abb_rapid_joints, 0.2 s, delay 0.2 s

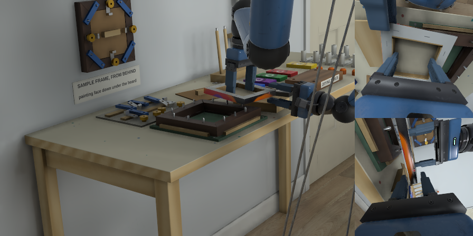R joints -27 -32 86 -150 -46 -112, 369 -158 68, 99 10 10, -10 -4 99, 36. L joints -43 18 88 -5 -104 41, 439 -91 86, 9 4 -100, 0 100 4, 79. Torso joints 726. Base. Camera -622 1230 500, 68 -68 -28, -72 -70 -6
T_ROB_R: MoveAbsJ [-27.2,-31.7,85.7,-150.0,-46.3,-112.3], vmax, fine, tool0;
T_ROB_R: g_MoveTo 36.1;
T_ROB_L: MoveAbsJ [-43.0,17.9,87.9,-5.3,-103.5,41.4], vmax, fine, tool0;
T_ROB_L: g_MoveTo 78.6;
Set_torso [726.4];
Set_base [0.0,0.0,0.0];

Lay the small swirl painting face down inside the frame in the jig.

T_ROB_R: MoveAbsJ [-50.6,-36.3,89.4,-122.1,-59.6,-125.0], vmax, fine, tool0;
T_ROB_L: MoveAbsJ [-42.9,18.0,87.9,-5.3,-103.5,41.4], vmax, fine, tool0;
T_ROB_L: g_MoveTo 81.6;
Set_base [0.1,0.0,0.0];
